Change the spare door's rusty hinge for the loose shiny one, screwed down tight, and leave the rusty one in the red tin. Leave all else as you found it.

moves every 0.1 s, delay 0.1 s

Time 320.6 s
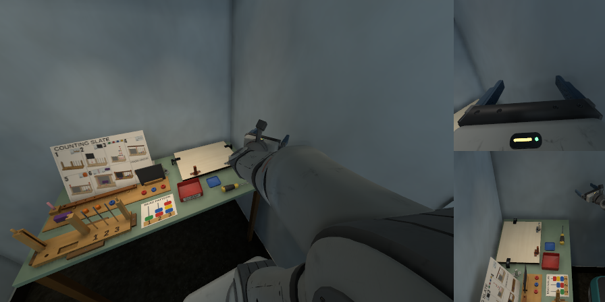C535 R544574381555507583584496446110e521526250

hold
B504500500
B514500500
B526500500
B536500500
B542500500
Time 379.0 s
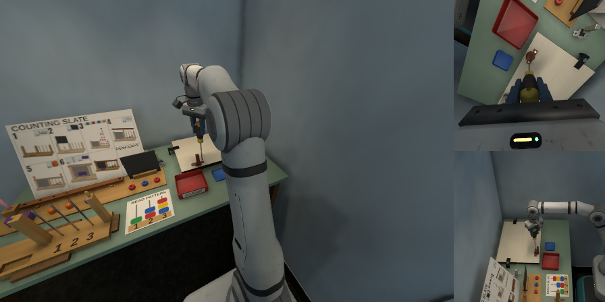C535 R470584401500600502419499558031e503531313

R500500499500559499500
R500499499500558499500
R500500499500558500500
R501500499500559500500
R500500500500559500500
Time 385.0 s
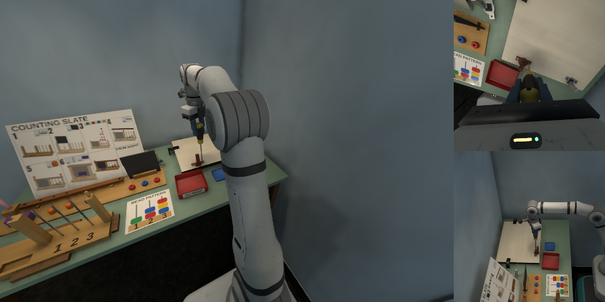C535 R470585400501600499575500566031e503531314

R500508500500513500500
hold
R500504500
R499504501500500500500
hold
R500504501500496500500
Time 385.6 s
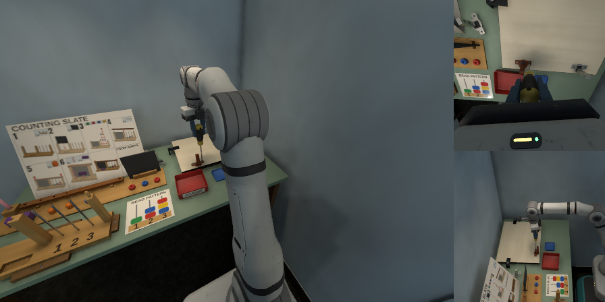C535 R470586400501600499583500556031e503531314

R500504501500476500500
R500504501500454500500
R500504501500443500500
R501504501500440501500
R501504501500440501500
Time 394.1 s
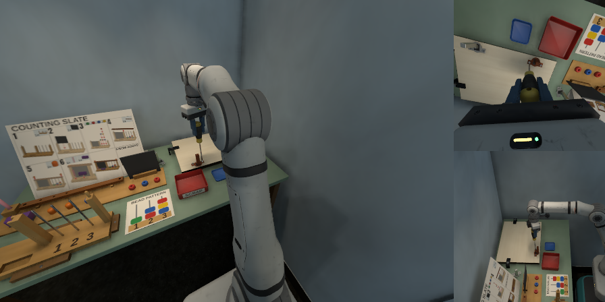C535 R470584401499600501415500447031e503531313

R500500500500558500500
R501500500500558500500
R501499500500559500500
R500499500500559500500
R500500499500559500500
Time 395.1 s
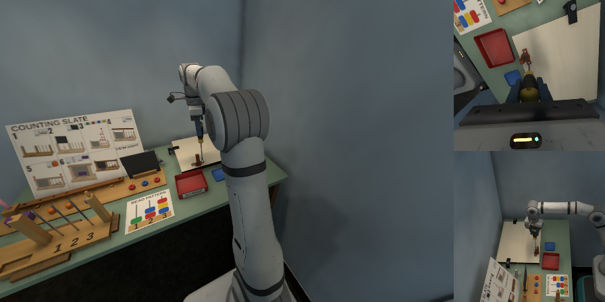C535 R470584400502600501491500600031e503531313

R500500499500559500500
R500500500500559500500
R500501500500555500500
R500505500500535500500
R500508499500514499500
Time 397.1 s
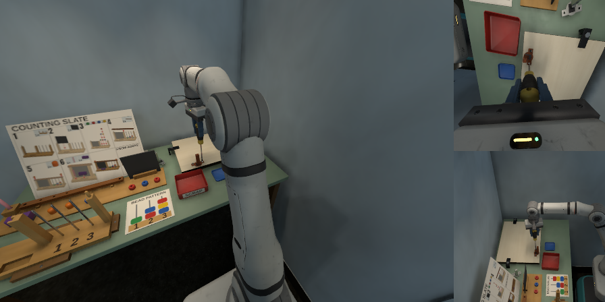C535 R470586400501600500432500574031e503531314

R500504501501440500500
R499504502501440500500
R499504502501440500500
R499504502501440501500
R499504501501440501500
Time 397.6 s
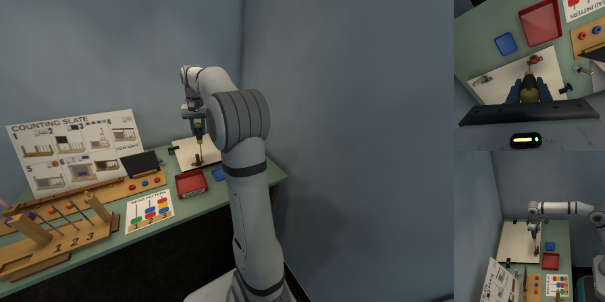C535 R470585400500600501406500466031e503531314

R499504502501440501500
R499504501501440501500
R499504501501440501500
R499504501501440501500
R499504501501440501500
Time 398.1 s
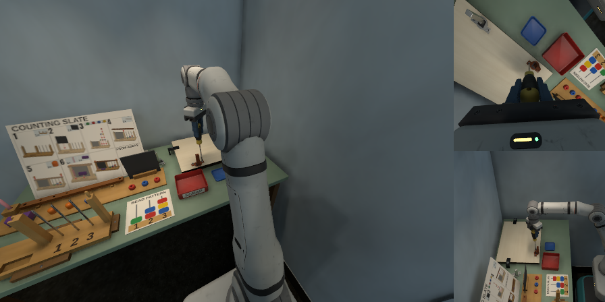C535 R469585400499600500485499401031e503531314

R499504501500440501500
R499503501500444501500
R499499501500464501500
R500495500501489501500
R500494500501520501500
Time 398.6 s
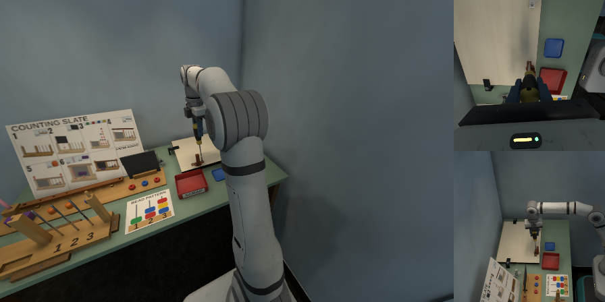C535 R469585400500600498554499416031e503532314

R500495500501545501500
R500499501500556500500
R500499501500558499500
R500499500500559499500
R500500500500559500500
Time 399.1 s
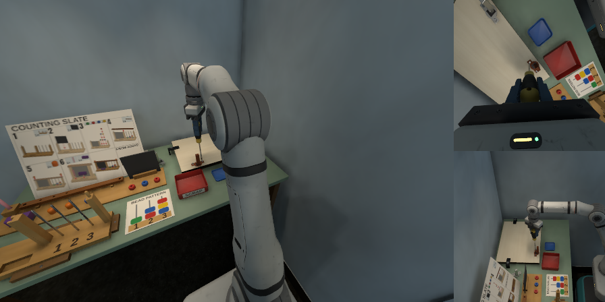C535 R469584400499600501464500407031e503531313

R501500500500559500500
R501500501499559500500
R501499500500559500500
R501499500500559499500
R500499499500558499500
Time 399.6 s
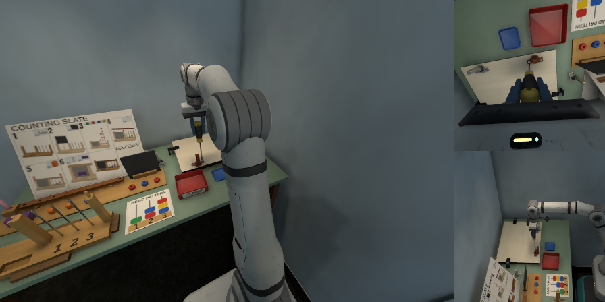C535 R470584401499600502403500477031e503531313

R500500500500558500500
R501500500500559500500
R501500499500559500500
R500500499500559500500
R500499499500559500500
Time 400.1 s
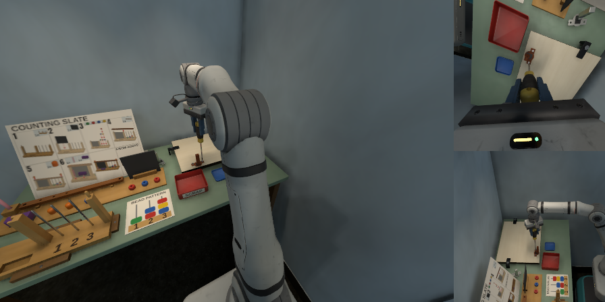C535 R470584400501600501441500581031e503531313

R500499500500559499500
R500500500500558499500
R500500499500558500500
R500499499500559500500
R500500499500559499500
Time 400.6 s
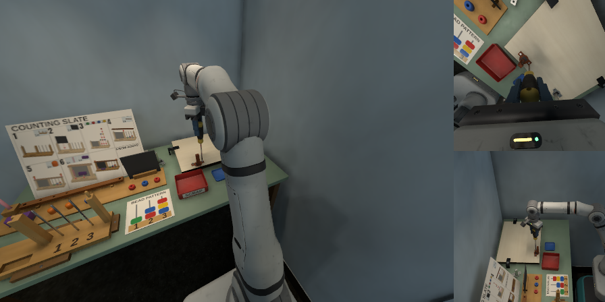C535 R470584400501600500533500595031e503531314

R499502500500555499500
R500505500500535500500
R500508500500514500500
hold
R500504500
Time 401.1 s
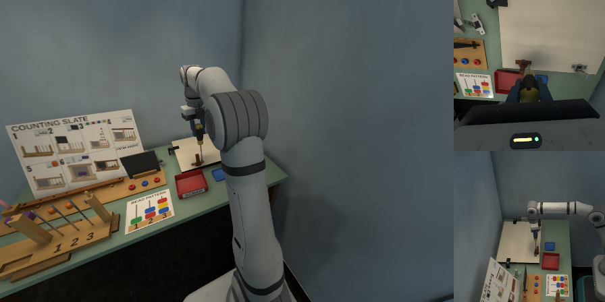C535 R470585400501600499583500556031e503531314

hold
hold
R500504500500476500500
R500504501500452500500
R500504501500441500500
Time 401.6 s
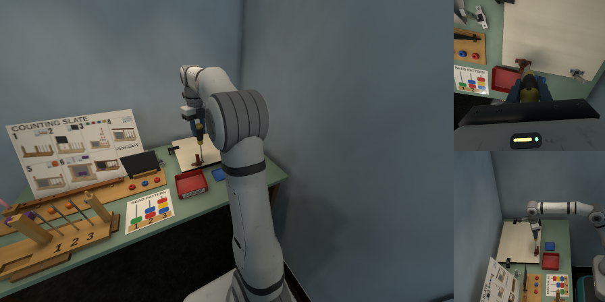C535 R470585400501600499561500580031e503531314

R500504501500440500500
R500504501500440500500
R500504501500440500500
R501504502500440501500
R501504502500440501500
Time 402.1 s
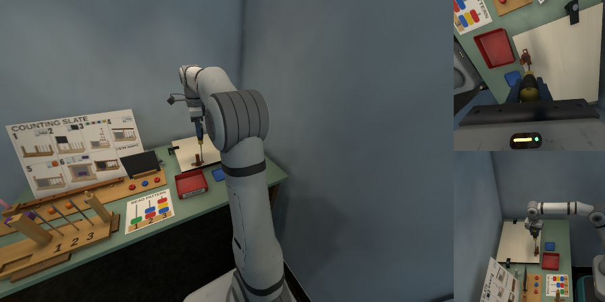C535 R470585400501600500469500595031e503531314

R500504502501440500500
R499504501501440500500
R499504502501440500500
R499504502501440500500
R499504502501440501500
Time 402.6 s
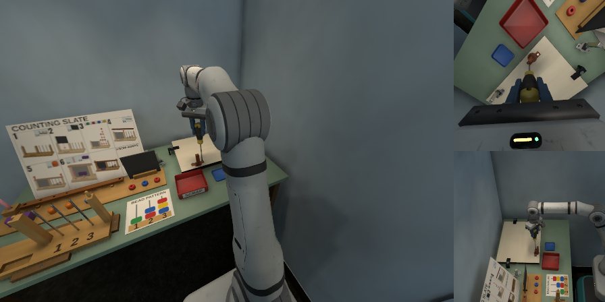C535 R470585400500600501400500508031e503531314

R500504502501440501500
R499504502501440501500
R499504501501440501500
R499504501501440501500
R499504501501440501500
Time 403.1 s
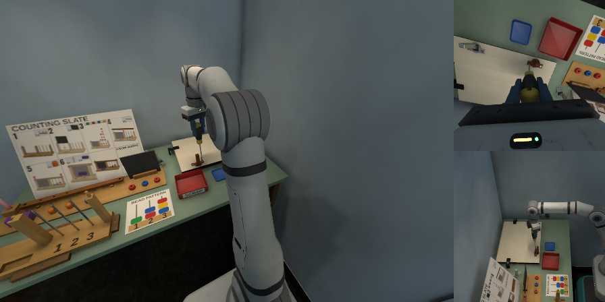C535 R469585400499600500437499423031e503531314

R499504501501440501500
R499504501501440501500
R499504501501440501500
R499503501500444501500
R499499501500464501500
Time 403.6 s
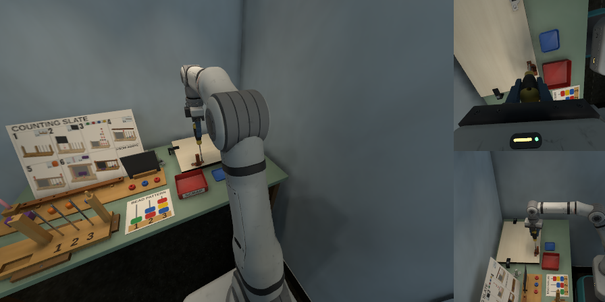C535 R469585400500600499537499407031e503531314

R500495501501489501500
R500494500501520501500
R500495500501545501500
R500498501500556500500
R500499501500558499500
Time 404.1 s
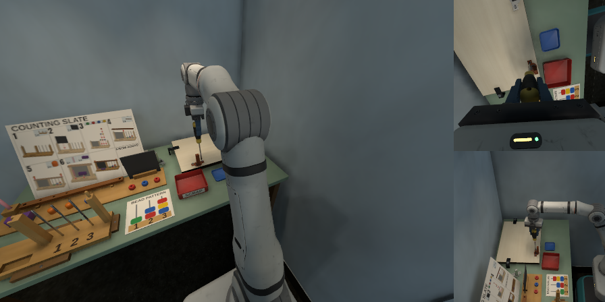C535 R469584400498600500506500400031e503531314

R500500500500559499500
R500500500500559500500
R501499500500559500500
R501500500499559500500
R501500500499559500500
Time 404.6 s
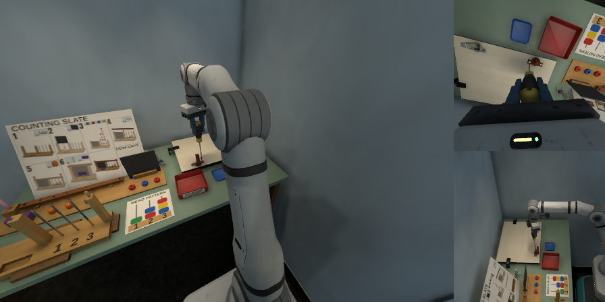C535 R469584401499600501421500438031e503531313

R501500500500559499500
R501499500500558499500
R500499499500558500500
R500500499500559500500
R500500499500559500500
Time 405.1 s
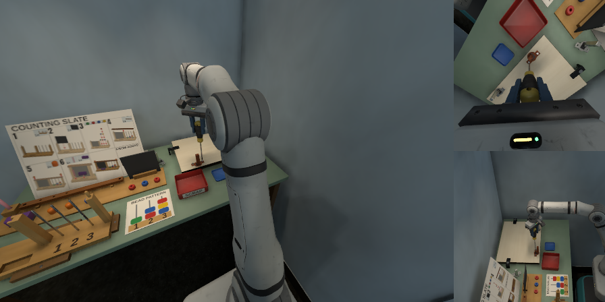C535 R470584401500600501408500539031e503531313

R500500500500559499500
R501499500500559499500
R500499499500559500500
R500500499500559500500
R500500499500558499500
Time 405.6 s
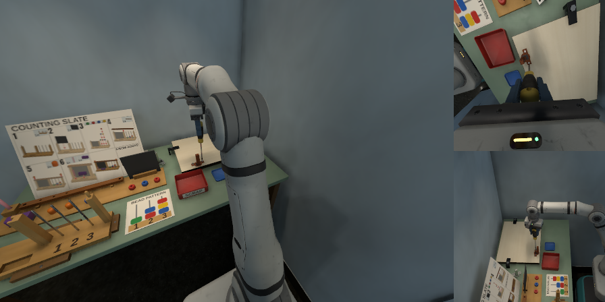C535 R470584400501600500502500600031e503531314

R500500500500558499500
R500500500501559499500
R500501500501555500500
R500505499500535500500
R500508499500514500500
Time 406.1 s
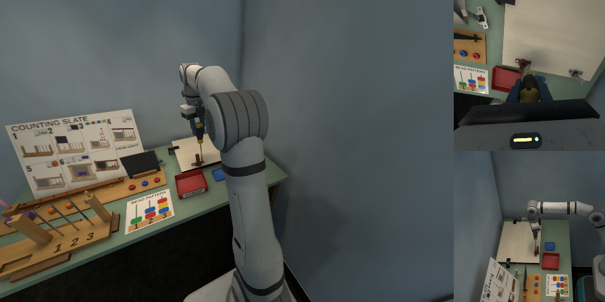C535 R470584400501600499579500561031e503531314

hold
hold
R500504501
hold
R500504501500495500500
R500504501500476500500
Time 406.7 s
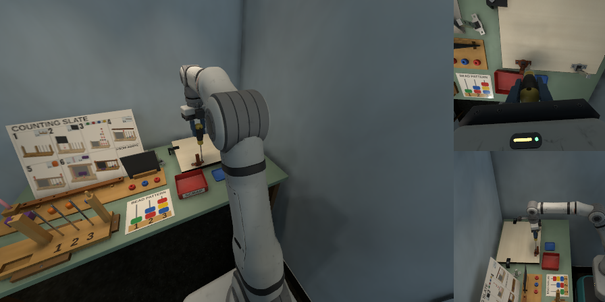C535 R470585400501600499583500556031e503531314

R500504501500456500500
R500504501500445500500
R500504501500442500500
R500504501500441500500
R500504501500441500500
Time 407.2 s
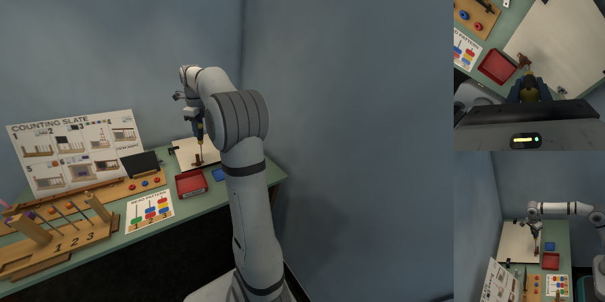C535 R470585400501600500514500599031e503531314

R500504502500442500500
R500504502500442501500
R500504502501442501500
R500504501501442501500
R499504502501442500500
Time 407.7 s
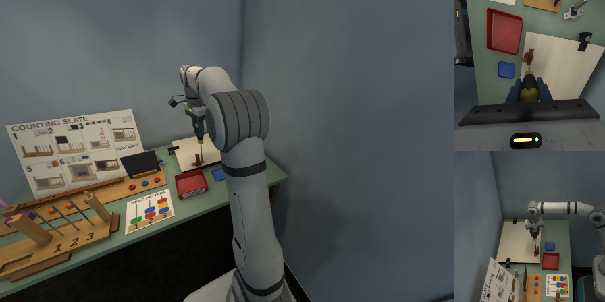C535 R470585400500600501422500562031e503531313

R499504502501441500500
R499504502501441501500
R500504502501442501500
R499504502501442501500
R499504501501442501500
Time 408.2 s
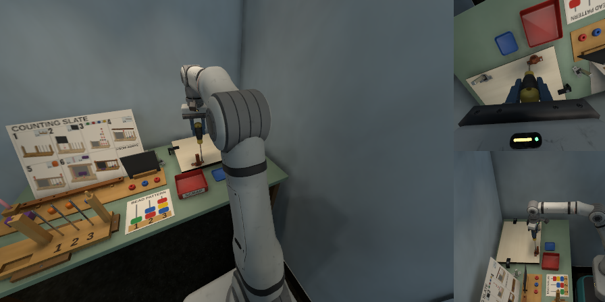C535 R470585400499600500407499464031e503531314

R499504501501442501500
R499504501501442501500
R499504501501441501500
R499504501501441501500
R499504501501442501500
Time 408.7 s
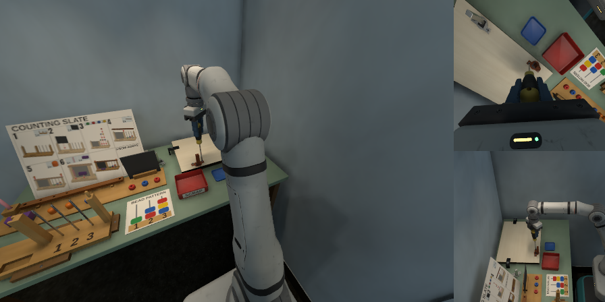C535 R469585400499600500484499401031e503531314

R499504501500442501500
R499504500500441501500
R500504500500441501500
R500504500500442501500
R500503500500442501500
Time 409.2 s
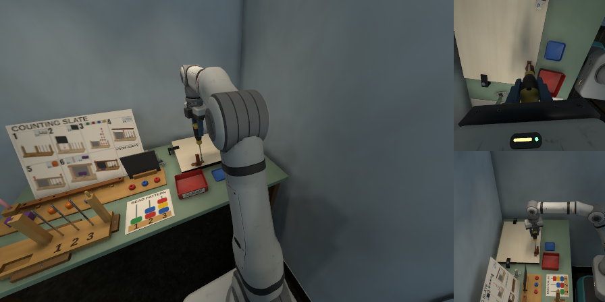C535 R469585400500600499577499437031e503532314

R500503500500442501500
R500503500500445501500
R500503501500465501500
R500503500500486500500
hold
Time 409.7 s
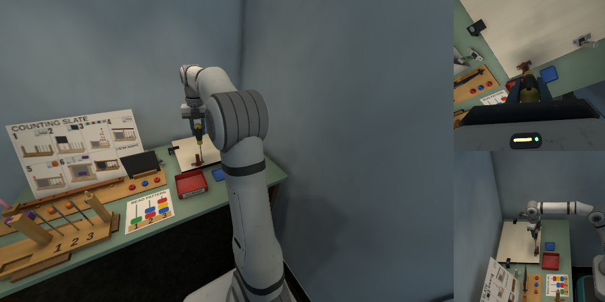C535 R470585400501600499599500512031e503532314

hold
R503498500500501500500
R508493498501504498500
R524495491504514493500
R543502483507524487500
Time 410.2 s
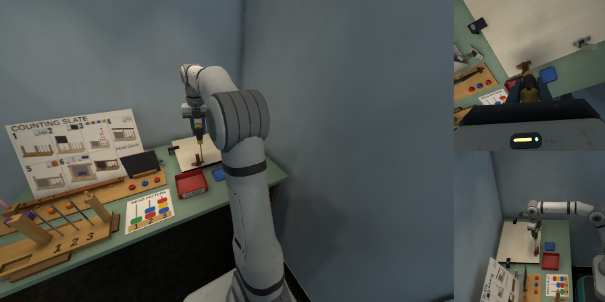C535 R472584399502600500600498509032e504530311

R554509478511531486500
R558511477514534485500
R560512476516535485500
R560512477518534486500
R560511477520533487500
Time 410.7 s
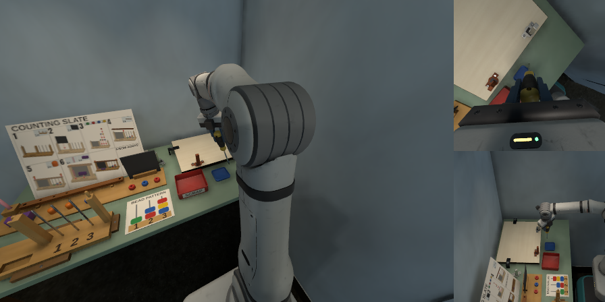C535 R497588389528595511588480456031e511525295

R559511476522532488500
R553513478522529490500
R544515482520524492500
R528519489515517494500
R514522494510511496500
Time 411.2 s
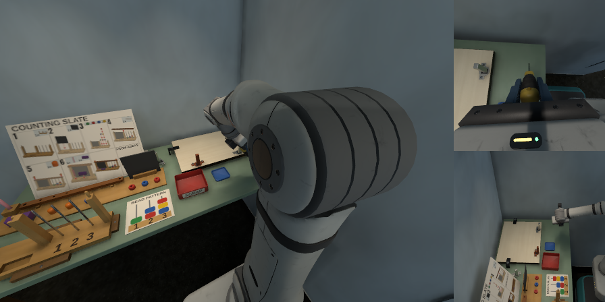C535 R527596377556580523545494411031e518523277

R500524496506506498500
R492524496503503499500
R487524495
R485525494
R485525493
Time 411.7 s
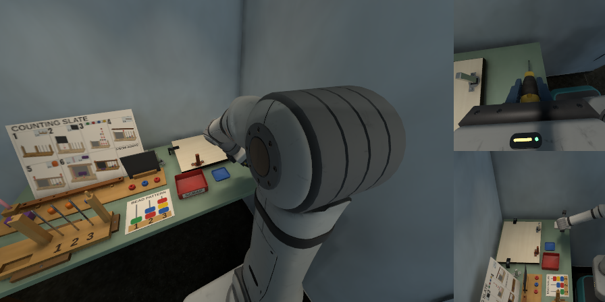C535 R525609374560576524537500407031e516523281

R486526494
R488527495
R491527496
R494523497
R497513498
